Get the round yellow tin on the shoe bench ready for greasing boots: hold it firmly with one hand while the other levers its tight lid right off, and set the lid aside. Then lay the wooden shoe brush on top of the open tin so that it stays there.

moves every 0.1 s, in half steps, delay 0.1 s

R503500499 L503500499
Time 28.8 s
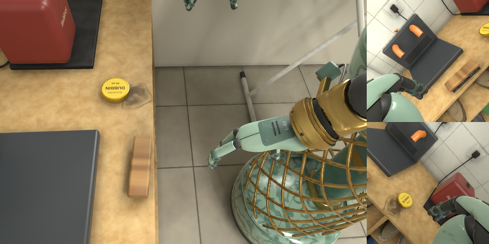C558 R519591382500600500400500492081t513490603i518589604m503590605e565507361 L528597294500600500600500507081t513510603i518411604m503410605e574505283

R503504499 L503504499
R503514499e497516501 L503516499e496516500
R501528498e500532500 L501530498e499532502
R500542500e496544500 L501542498e496544498
R502552501e487548501 L502550501e484548496
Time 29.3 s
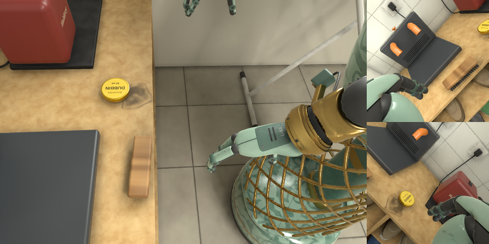C558 R519596382500600500400500492081t513490603i518589604m503590605e565510361 L528602294500600500600500507081t513510603i518411604m503410605e573509283

R503548499e489546500 L502548501e488546497
R503542499e496544500 L501544498e494544499
R503540499e498542499 L503540499e498542499
R503538499e499542502 L503538499e500540500
R503540499e497542501 L503540499e497542501
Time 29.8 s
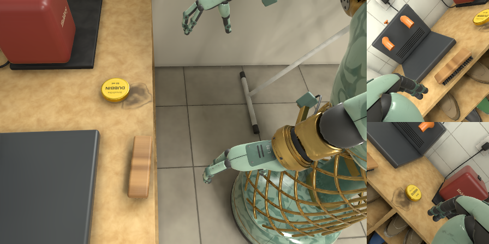C558 R519609382500600500400500492081t513490603i518589604m503590605e564522360 L528615294500600500600500507081t513510603i518411604m503410605e571521283

R501540498e497542501 L503540499e497542501
R501540498e497542501 L500540500e497542501
R502538501e498542499 L500540500e498542499
R502532501e504538500 L503534499e507538503
R501520498e511528500 L503520499e515526506
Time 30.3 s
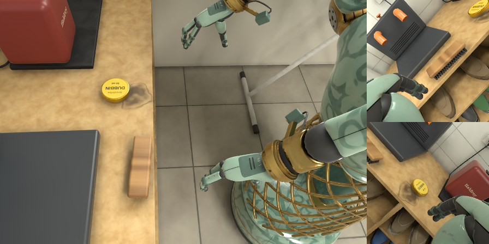C558 R519620382500600500400500492081t513490603i518589604m503590605e564533361 L528626294500600500600500507081t513510603i518411604m503410605e571532283

Le509512504
hold
hold
hold
hold
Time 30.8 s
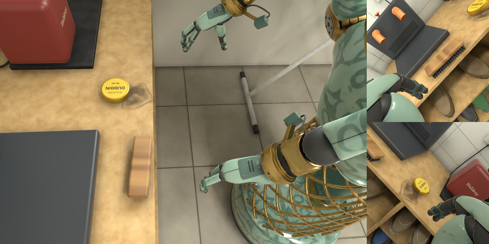C558 R519621382500600500400500492081t513490603i518589604m503590605e565537361 L528627294500600500600500507081t513510603i518411604m503410605e574535283

R493502497501504503500
R481506494503510503500
R463510489503514503500
R448512484504518506500e474518489
R432516480504518506500e469518502
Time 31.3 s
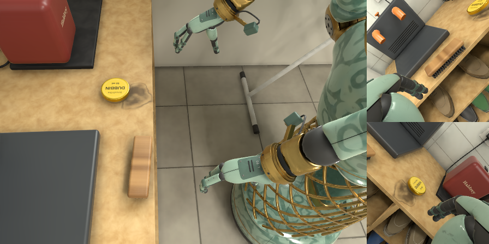C558 R512623380498600502400498501081t513490603i518589604m503590605e563539357 L528627294500600500600500507081t513510603i518411604m503410605e574535283

R422520478503518503500
R412524476501516503500
R407524474500514504500
R405526473498512504500
R405528473499512502500
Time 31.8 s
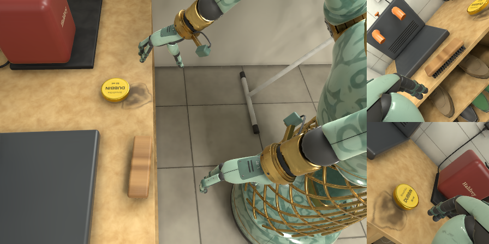C558 R489629374496600504401496516081t513490603i518589604m503590605e552546359 L528627294500600500600500507081t513510603i518411604m503410605e574535283

R408528476500510500500
R414526479498508499500
R425524483496508500500
R438524487496506498500
R456524490496504498500
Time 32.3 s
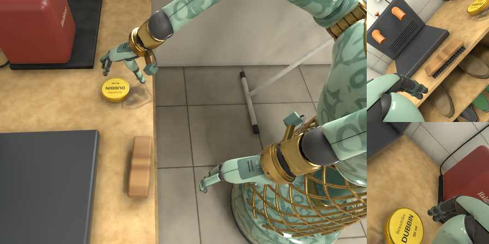C558 R466637368499600502403498525081t513490603i518589604m503590605e538564370 L528627294500600500600500507081t513510603i518411604m503410605e574535283

R474522495498502499500
R487512499
R498504499
hold
hold
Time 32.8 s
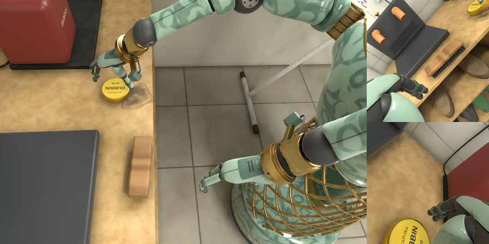C558 R460641367500600500403500526081t513490603i518589604m503590605e534576371 L528627294500600500600500507081t513510603i518411604m503410605e574535283

hold
hold
R506498501
R509498499
hold
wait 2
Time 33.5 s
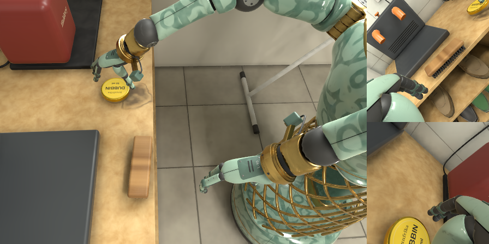C558 R461641367500600500403500526081t513490603i518589604m503590605e534575371 L528627294500600500600500507081t513510603i518411604m503410605e574535283

R503510499498500499500 L500500500503500499500
R500520500 L498500499507498499500
R502522501 L494500499515496495500
R504520500 L489498500520496493500
R504516500 L485498500527494492500
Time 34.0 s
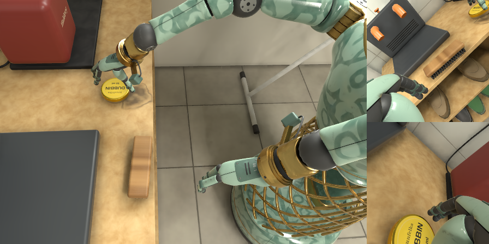C558 R460645367500600499403500526081t513490603i518589604m503590605e534579371 L527627295503600508600496509081t513510603i518411604m503410605e573535280

R504512500t500504501i500496501m500496500 L481498498533492490500
R504508500t500512501i500488501m500488500 L478500500533492490500
R504504500t500511501i500488501m500488500 L478498501534492491500
Rt500513500i500488500m500488500 L473498502534492491500
Rt500504501i500499500m500501500 L471498503534492491500
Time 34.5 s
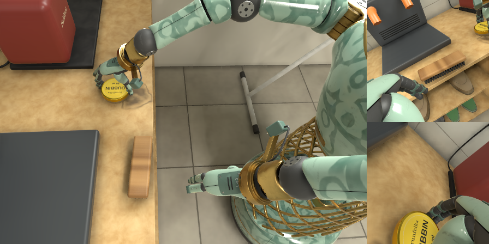C558 R460647367500600500403500526073t513495604i518581605m503581605e533581371 L521626296511592538598483513081t513510603i518411604m503410605e569539264

Rt500512502i500495501m500499500 L469496506534492491500
R504496500t500519502i499489502m500496500 L467496506536490491500
R504490500t500522501i499486502m500493500 L466498507536490491500
R505482498i499485502m500492500 L464498509534492491500
R508472497495500502500i499485501 L464496509534492491500
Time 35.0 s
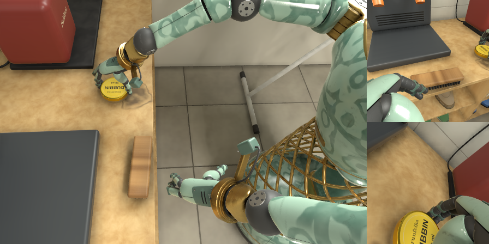C558 R460646367500600500403500526071t512498605i518582605m503582605e533581371 L512625299515573567594469513081t513510603i518411604m503410605e563548253

R510462491487498505500m501492500 L464496509536490491500
R511454483477496508500 L463496510536490491500
R515450476470494509500 L462496512535490493500
R518450468468492508500 L462496512535490493500
R519448460466492507500 L462496512535492493500
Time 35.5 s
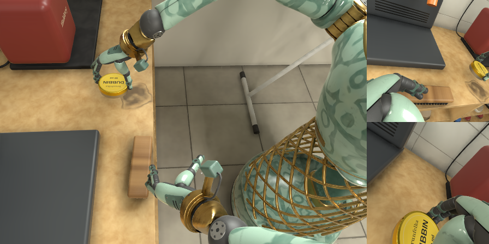C558 R462635362494598481403499523071t512497605i518581605m503581605e536570376 L501623302514545588590457508081t513510603i518411604m503410605e557559248

R521448457467490506500 L461496514536490491500
R520448452469488506500 L463496515536490491500
R522450448469488506500 L465496516535490493500
R522452448468488504500 L465496516535490493500
R520454448469486502500t502521501m500493500 L465494516535492493500
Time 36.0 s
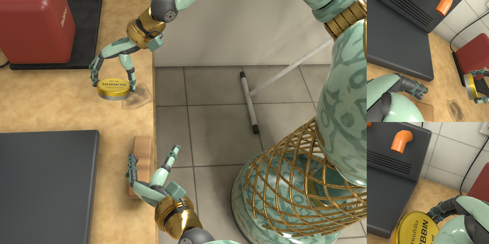C558 R466621348492588452401498513071t512497605i518581605m503581605e541562385 L490621306508512599586449499081t513510603i518411604m503410605e550573248

R519456450470484500500 L467494516537492494500
R518462453468484499500 L471494518538490492500
R516466457468484497500 L473494517536490491500
R516470463471482496500 L475494518537492494500
R512476471471484496500 L477494518537492494500
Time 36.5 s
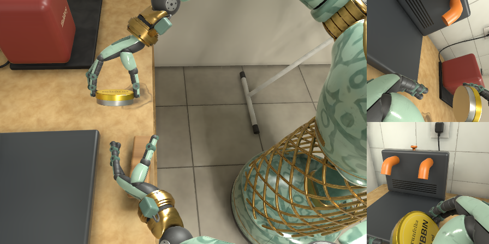C558 R470609334501570429400500499071t513497605i518581605m503581605e541567392 L480619311500477597583445487081t513510603i518411604m503410605e545586253

R509484480476488496500 L481494520537492494500
R507490488484490497500 L485492520535492493500
R507494494492494499500 L488492519531494494500
L490490518526494496500
L495488517517496496500
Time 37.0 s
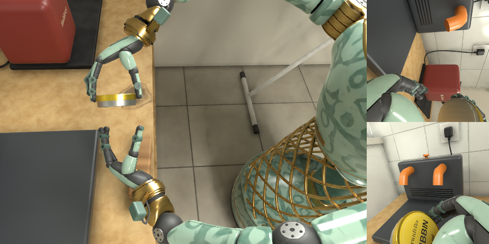C558 R472606330510558419401502489071t513497605i518581605m503581605e540575394 L474616316492447585580447474081t513510603i518411604m503410605e543598262

L497488516510498498500
L501492509504498500500
hold
hold
hold
hold
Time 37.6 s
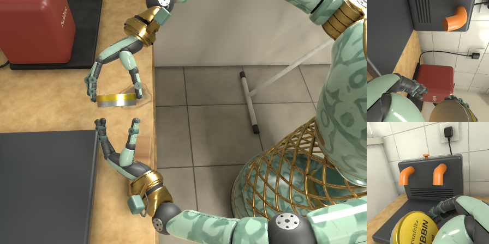C558 R472606330510558419401502489071t513497605i518581605m503581605e540575394 L473614318490442581580447472081t513510603i518411604m503410605e543601265

L506498501
L511496500
hold
Rt500521501m501493500
hold
hold
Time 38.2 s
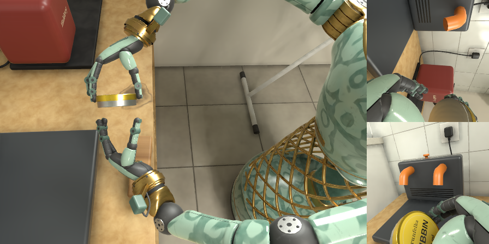C558 R472606330510558419401502489071t513497605i518581605m503581605e540575394 L473614318490442581580447472081t513510603i518411604m503410605e543600264

Rt501528500i499482501m501491500 L502490512502502501500
Rt503547493i499469498m501484499 L501482524504502502500
Rt506562482i499458493m501478497 L500482526
L502484520
Rt506561481i499457493m501477497 L503486514
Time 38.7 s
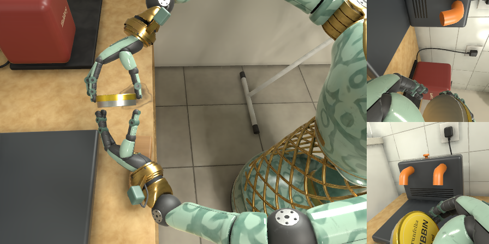C558 R472606330510558419401502489070t512498605i518580605m503581605e540575394 L473611323491441580580448470081t513510603i518411604m503410605e542600267

L504488510t500496501i500504501m500504500
L504492506t500488501i500512501m500512500
L505496504t500489501i500512501m500512500
Lt500487500i500512500m500512500
Lt500491501i500505501m500502500
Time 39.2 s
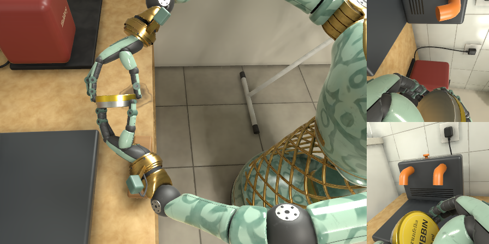C558 R472606330510558419401502489069t512499605i518581605m503581605e540575394 L472609325491441580580448471070t513502605i518420605m504420605e542598267

Lt501466499i499520501m500509500
Lt503446488i499535496m500517498
R503500497 Lt505440482i499541493m500521497
L504498500t505441479i499542491m500523496
R503498499
R504496502
R505494504499502502500 Lm501523496
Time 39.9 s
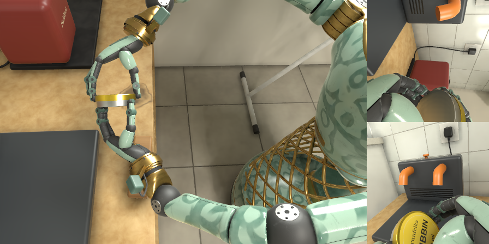C558 R472606330510558419401502489069t511499605i518581605m503581605e540575394 L472609325491441580580448470064t513498605i520422606m503421605e542598268

R504492506499504502500
R503490508500506504500
R502490512500508504500
R502486516499512506500t508560481
R505488513501512509500
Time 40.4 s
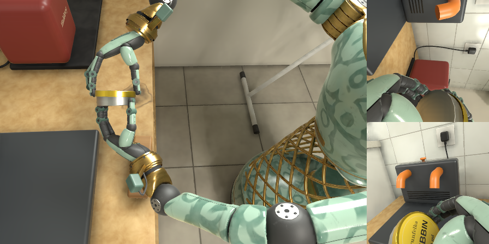C558 R472604332505558419400500493069t511499605i518580606m503581605e541574396 L472609326491441580580448470064t511498605i521422606m503421605e542598268

R505488513499516513500
R505490513499518513500 Lt508442479i496541491
R505494509
hold
R503500499
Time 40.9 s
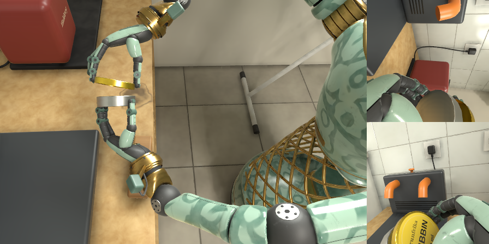C558 R472601336490557419401491506069t513499605i518581606m503581605e545567399 L472609326491441580580448471064t512498605i520422606m503421605e542598268

hold
hold
hold
R503502503506498502500t506554486i498462495m501480497 Lt506448485i498537494m502519498
R502508512510494502500t505547491i498467497m501483498 Lt505455490i497531496m502516498
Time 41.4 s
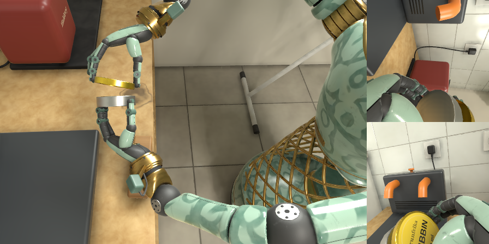C558 R472602336490558419401491505069t513499605i518581606m503581605e545568399 L472609326491441580580448471064t513498605i519422606m503421605e542598268

R501518524516490503500t504539495i498473499m501486499e492530508 Lt504463494i497526498m502514499
R499526534524486504500t501531498i499479500m501490499e492534508 Lt501471497i498520499m501510499
R496534546529486504500t499526500i499482501m502491500e495532507 Lt500476499i498517500
R497540553529488504500t499524500i499483501m502492500 Lt499478499i499516500m502509499
R497546559529488504500t498522500i499485501m502493500 Lt498480500i499515501m502508500
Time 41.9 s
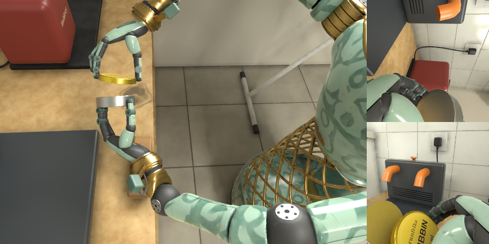C558 R470609346497573431401488492070t515498605i517581605m503580605e544573402 L472609326491441580580448471065t516499605i517421605m503421605e542598268

R495550563529490504500t499522500 Lt498480500m502507500
R496554566532490503500t499521501i499486501m501494500 Lt498481500i499513501m501506500
R495558568533492503500t500520501 Lt499482500
R495560568533494503500t500519501i499487501 Lt500482500i499512500m501506500
R496560566534494501500
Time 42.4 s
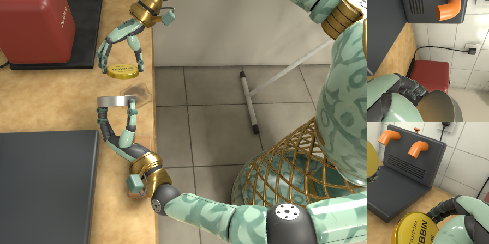C558 R469625365500589455403490480071t513497605i517581605m504581605e544579404 L472609326491441580580448471066t513500605i517422606m504421605e542598268

R497558559535494500500 Lt501483500i499511500
R497556553537496500500t500519501i499488501
R496552544537496500500
R498548536535496500500
R501542524529498499500
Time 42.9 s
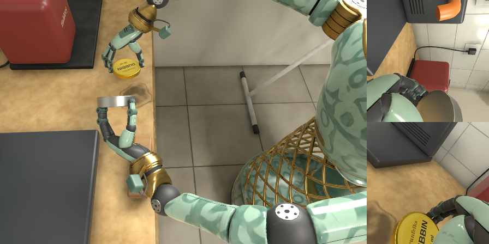C558 R467641381502599486404498473071t513497605i517581605m504581605e541584400 L472609326491441580580448471066t513500605i517421605m504421605e542598268

R503536514520500498500
R504526506
R504516500504500502500
R506510496
R506506496
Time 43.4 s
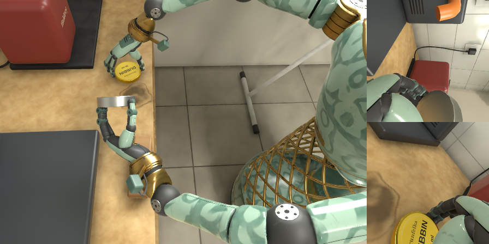C558 R466649385503600499404502473071t513497605i517581605m504581605e539587397 L472609326491441580580448471066t513500605i517421605m504421605e542598267

R505502498
hold
hold
Rt500509501i500494501m500497500
R505496498t500501500i500499500m500500501 Lt500484500i500511501m500506500
R505492498t500499500i500502500m500502500
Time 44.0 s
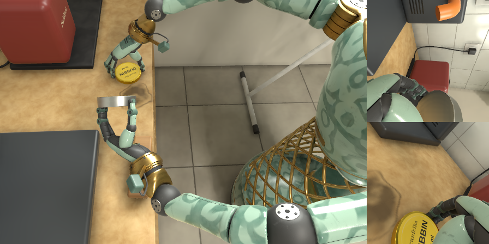C558 R466650385503600499404502473072t513496604i518581605m503581605e539588396 L472609326491441580580448471066t513500605i517421605m504421605e542598268

R505486498t500497500i500503500m500503500
R505476498t500497500i500504500m500504500
R505468498500500500500t500495499i500506499m500507500
R506458492495504496500
R506448485491508492500
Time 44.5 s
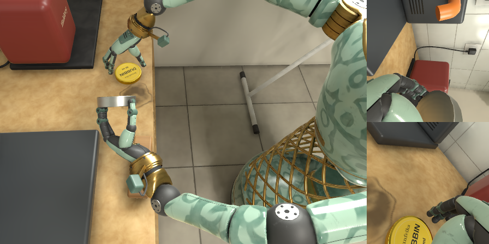C558 R466644385503600498404503473081t513492604i518587605m503587606e540585397 L472609326491441580580448471066t513500605i517421605m504421605e542598268

R506442476486512487500
R506440466479516482500
R508438456477518482500
R509438447477520482500
R511440439477520484500
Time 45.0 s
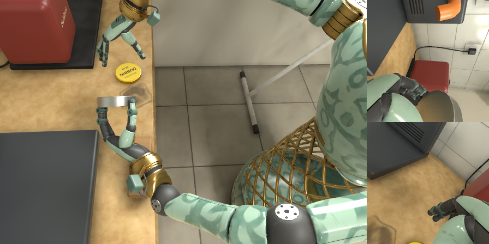C558 R467628376516597480402513485081t513490603i518589604m503589606e538579392 L472609326491441580580448471066t513500605i517421606m504421605e542598268

R512440436476522485500
R513444434476522485500
R514446430476522485500
R515450428476522485500
R514456430477522488500e495494481
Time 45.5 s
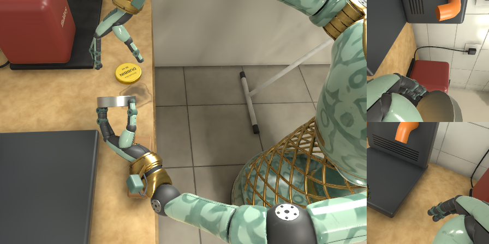C558 R469612357522586455403526501081t513490603i518589604m503589606e537573385 L472609326491441580580448471066t513500605i517421606m504421605e542598268

R515462435476522490500e498492488
R514468441474524489500e501490492
R514476445474524489500
R512482451475522492500
R509492463481518494500
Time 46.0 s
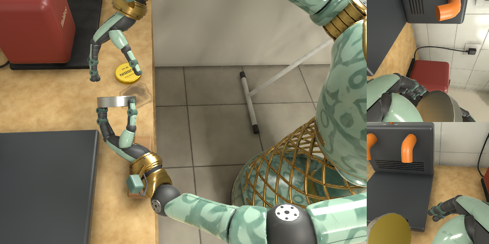C558 R471603339518571432408538514081t513490603i518589604m503589606e538568383 L472609326491441580580448471066t513500605i517421606m504421605e542598267

R509500473486512496500
R509502484
R505500493497502501500
R504500500
hold
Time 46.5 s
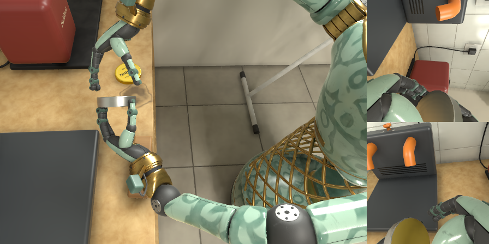C558 R471602334514564425410541518081t513490603i518589604m503589606e539566384 L472609325491441580580448471066t513500605i517421606m504421605e542598267

hold
R507508494496508505500 Lt501482501i500512501m500506500
R509514489490514509500 Lt501481501i500513501m500507500
R509514484492510508500 Lt501481500
R508514482
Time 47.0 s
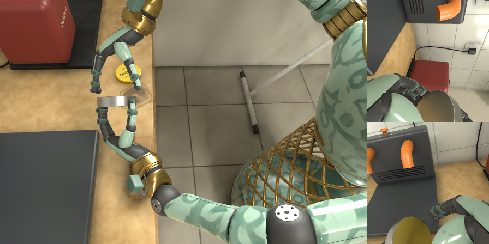C558 R472604333507561421410538522081t513490603i518589604m503589606e540565387 L472609326491441580580448471066t513500605i518422606m504421605e542598267

R507512483
R505508489t500508501i500496501m500496500
R503504493t500516501i500488501m500488500
R503502497t500515501i500488501
Rt500512500i500488500m500489500
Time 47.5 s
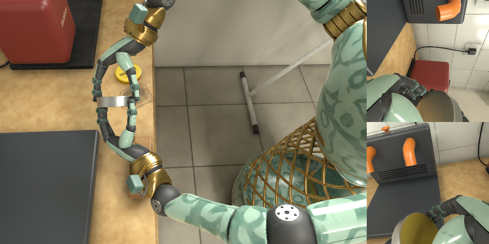C558 R472606329506561421410537522071t512499604i518582606m503583606e540565386 L472609325491441580580448471066t513499605i518421606m503421605e542598267

Rt501502500i499500500m500497500
R505500498t501509501i499497501m500498500
Rt501517500i499492501m500496500 Lt500486501i500510501m500505500
Rt501522500i500487501m500494500 L505498498t500495500i500503500m500502500
R504500500m500493500 L505498498t500501500i500499500m500499500
R502496505t501521499i500486501m500492500 L507502494t500502500i500498500m500498500
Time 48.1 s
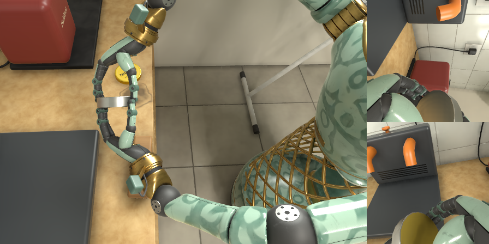C558 R472606329506561421410537522066t512502605i518580606m503581605e540565386 L472609325491441580580448471067t513500605i518420606m503421605e542598267

R501492513 L507506488t500503500i500497500m500496500
R500490522506498502500m500494500 L508510482t500504500i500497500m500496500
R497494527513498505500 L508512475t500508499i500493499m500492500
R496506529523496508500 L509512458t500507499
R496518531529494508500 L508506440
